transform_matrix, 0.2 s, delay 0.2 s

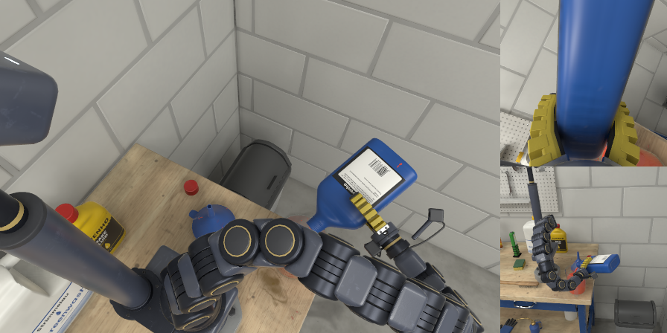R 309 -191 219, 47 88 0, 33 -17 -93, 52. Camera -33 -134 833, 44 25 -86, 49 -87 0
matrix: 0.819 0.325 0.473 0.309 -0.439 -0.174 0.881 -0.191 0.369 -0.930 0.000 0.219; gripper: 0.052

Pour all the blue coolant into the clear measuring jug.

matrix: 0.792 0.386 0.474 0.304 -0.428 -0.205 0.881 -0.188 0.437 -0.900 0.003 0.225; gripper: 0.043
